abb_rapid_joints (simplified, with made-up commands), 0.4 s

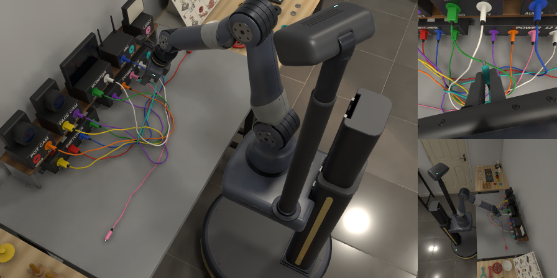R joints 7 23 100 26 33 -46, 544 -10 188, 47 18 -87, 34 -94 -1, 11. Torso joints 488. Base. Camera -123 783 1320, 26 -50 -83, -88 -47 0
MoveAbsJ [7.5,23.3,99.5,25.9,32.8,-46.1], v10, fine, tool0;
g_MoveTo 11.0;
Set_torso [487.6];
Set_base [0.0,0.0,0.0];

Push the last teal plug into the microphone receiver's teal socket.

MoveAbsJ [15.4,31.0,91.9,21.7,30.5,-37.7], v300, fine, tool0;
g_MoveTo 0.0;
Set_base [0.2,0.0,0.0];
